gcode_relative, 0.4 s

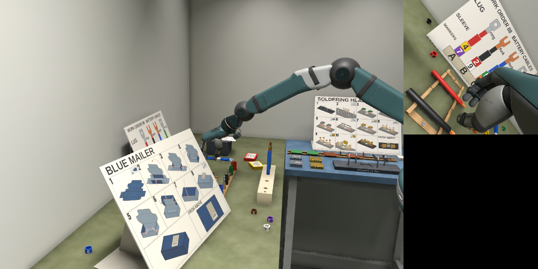R 805 -31 921, 13 -18 -97, 98 18 10, 22, tips 15 29 125, 24 65 125, 6 66 126. Base. Camera 303 1157 1339, 40 -88 -25, -91 -41 0

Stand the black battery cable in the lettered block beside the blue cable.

G91 G1 X0.0 Y0.0 Z-5.9 A0.0 B0.0 C0.0 S21.8
